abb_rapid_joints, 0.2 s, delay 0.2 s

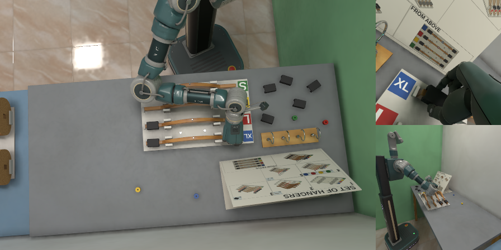R joints 32 42 -53 115 15 -91 75, 502 -158 829, -2 -2 -100, 92 -39 -1, 15, tips 16 27 124, 15 68 125, 7 45 63, -10 43 56, -22 42 50. Torso joints 710. Base. Camera 540 -372 2119, -12 5 -99, 44 90 -1
MoveAbsJ [32.0,41.8,-52.9,114.7,14.5,-91.4,74.8], vmax, fine, tool0;
g_MoveTo 14.9;
Set_thumb [16.1,26.7,124.0];
Set_index [14.6,67.9,125.3];
Set_middle [6.7,45.3,62.6];
Set_ring [-9.9,43.1,55.5];
Set_little [-21.9,41.6,50.5];
Set_torso [710.1];
Set_base [0.0,0.0,0.0];

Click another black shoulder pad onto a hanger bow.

MoveAbsJ [32.0,41.7,-53.1,114.4,14.2,-91.1,74.6], vmax, fine, tool0;
g_MoveTo 0.1;
Set_thumb [18.1,43.7,119.1];
Set_index [17.6,47.9,119.3];
Set_middle [6.7,44.6,63.1];
Set_ring [-10.0,42.9,55.6];
Set_little [-21.6,41.6,50.5];
Set_base [-0.1,-0.1,0.0];
